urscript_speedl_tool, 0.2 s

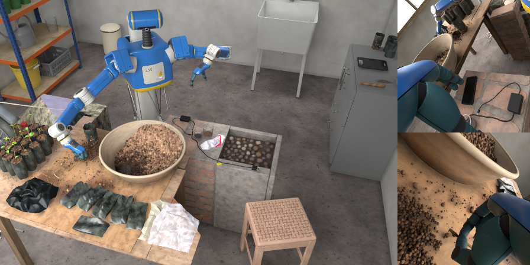R -662 1400 1462, 3 100 0, 90 -2 -44, 0, tips 18 37 107, 19 52 108, 7 45 63. L 5 1201 1987, 0 100 0, 79 0 61, 96, tips 15 12 123, 21 -106 124, 4 -106 125. Base. Camera 2137, 0 63 77, 100 0 0

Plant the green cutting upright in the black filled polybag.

speedl(in_tool([0.006, 0.001, -0.161, -0.25, 0.24, 0.23]), a=5) # right
rq_move(255) # right
set_thumb([0.000, 0.000, 0.000]) # right
set_index([0.000, 0.000, 0.000]) # right
set_middle([0.000, 0.000, 0.000]) # right
speedl(in_tool([0.000, 0.000, 0.000, 0.00, 0.00, 0.00]), a=5) # left
rq_move(0) # left
set_thumb([0.000, 0.000, 0.000]) # left
set_index([0.000, 0.000, 0.000]) # left
set_middle([0.000, 0.000, 0.000]) # left
set_base([0.000, 0.000, 0.00])
